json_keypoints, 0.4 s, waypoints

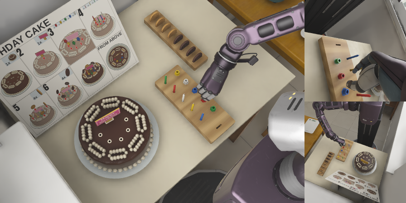R 326 -203 71, 27 16 -95, -43 90 3, 11, tips 13 22 105, 13 56 105, 5 36 62, -9 34 56, -18 33 51. Base. Camera 140 213 991, 28 -28 -92, -72 -70 -1
{"arm": {"points": [293.7, -222.0, 185.1, 332.8, -216.8, 70.7, 319.3, -188.4, 71.7], "thumb": [12.6, 22.3, 104.6], "index": [12.9, 56.1, 105.2], "middle": [5.3, 36.5, 62.2], "ring": [-8.6, 33.9, 55.5], "little": [-18.2, 32.8, 50.6]}, "base": [0.0, 0.0, 0.000]}

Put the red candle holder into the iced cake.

{"arm": {"points": [289.4, -219.1, 151.6, 328.4, -213.7, 37.2, 315.1, -185.7, 38.2], "thumb": [12.6, 22.4, 104.6], "index": [12.4, 55.7, 105.4], "middle": [5.2, 36.4, 62.2], "ring": [-8.6, 34.0, 54.8], "little": [-17.8, 33.0, 50.0]}, "base": [-0.1, 0.2, 0.000]}
